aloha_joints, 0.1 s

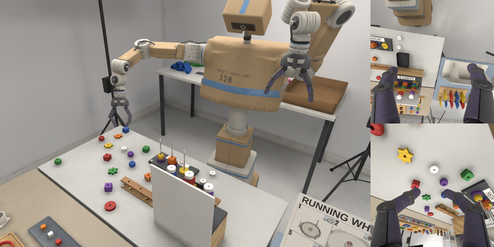R joints 104 86 -120 89 -54 11 -26, 365 -543 948, 33 20 -92, -52 86 0, 42, tips 0 -30 146, 0 29 146. L joints 157 15 -136 86 -78 62 52, 376 249 1284, 3 0 -100, -1 100 0, 126, tips 0 75 146, 0 -74 147. Torso joints 575. Base. Camera 1281 289 1630, -78 -38 -49, -44 90 1
[2.732, 0.257, -2.374, 1.509, -1.358, 1.076, 0.912, 1.00, 0.000, 0.075, 0.146, 0.000, -0.074, 0.147, 1.824, 1.501, -2.086, 1.559, -0.948, 0.197, -0.446, 0.34, 0.000, -0.030, 0.146, 0.000, 0.029, 0.146, 0.575, 0.000, 0.000, 0.000]

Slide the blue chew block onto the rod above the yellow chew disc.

[2.732, 0.257, -2.374, 1.510, -1.358, 1.077, 0.912, 1.00, 0.000, 0.075, 0.146, 0.000, -0.074, 0.147, 1.798, 1.481, -2.106, 1.442, -0.968, 0.301, -0.690, 0.34, 0.000, -0.030, 0.146, 0.000, 0.029, 0.146, 0.575, 0.000, 0.000, 0.000]
